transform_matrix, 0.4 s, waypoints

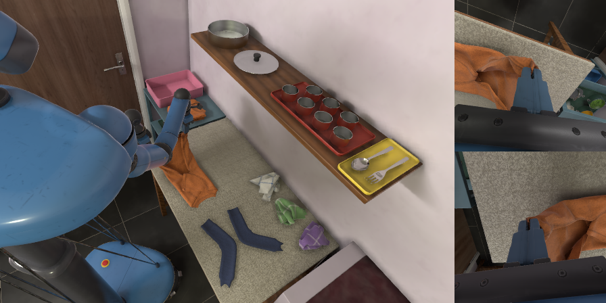R 648 -195 167, 2 -1 -100, -59 -81 0, 3. L 458 -61 160, 7 -9 -99, 59 81 -3, 2. Base. Camera -297 -578 1147, 66 10 -75, 23 -97 7
right matrix: 0.806 -0.591 0.021 0.648 -0.591 -0.807 -0.014 -0.195 0.025 -0.001 -1.000 0.167; gripper: 0.003
left matrix: -0.806 0.588 0.070 0.458 0.582 0.809 -0.086 -0.061 -0.108 -0.029 -0.994 0.160; gripper: 0.002
base: 0.000 0.000 0.000

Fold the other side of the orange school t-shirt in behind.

right matrix: 0.806 -0.590 0.044 0.662 -0.589 -0.807 -0.035 -0.178 0.057 0.002 -0.998 0.138; gripper: 0.002
left matrix: -0.811 0.585 0.027 0.473 0.576 0.805 -0.141 -0.040 -0.104 -0.099 -0.990 0.136
